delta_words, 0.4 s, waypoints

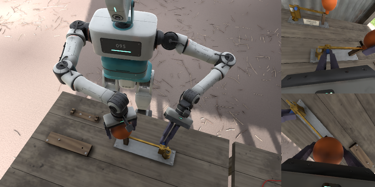R -59 835 369, 0 100 0, -93 0 -38, 109. L 145 873 335, -44 68 -58, -90 -34 28, 13. Base. Camera 972, 3 81 58, 100 -4 0

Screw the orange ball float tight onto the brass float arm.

R right 0 ccw 50 L right 1 near 1 tipaway 0 close 13 B499500500
